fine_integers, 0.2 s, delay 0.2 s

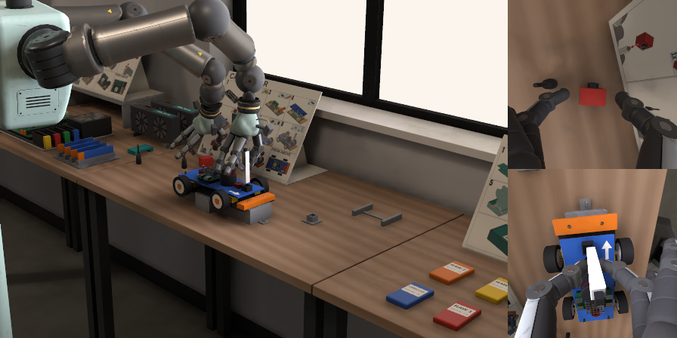R 573 -193 928, -6 -1 -100, -96 -27 6, 7, tips 0 -12 144, 23 89 140, 0 13 146, -23 78 145. L 647 240 841, 6 42 -90, 100 -4 5, 57, tips 0 38 145, 23 -102 129, 0 -36 146, -23 -101 131. Base. Camera -363 -1998 1623, 44 83 -33, 88 -47 0
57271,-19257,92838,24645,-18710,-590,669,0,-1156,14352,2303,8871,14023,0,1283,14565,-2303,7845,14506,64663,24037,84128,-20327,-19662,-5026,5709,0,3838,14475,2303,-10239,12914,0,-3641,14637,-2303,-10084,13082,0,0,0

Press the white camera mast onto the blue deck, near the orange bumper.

57631,-19073,92441,24570,-18657,-598,0,0,1644,12652,2303,8947,13989,0,-3149,11332,-2303,7809,14522,64655,24041,84108,-20329,-19660,-5020,5764,0,3823,14477,2303,-10195,12957,0,-3625,14641,-2303,-10250,12933,-9,0,0
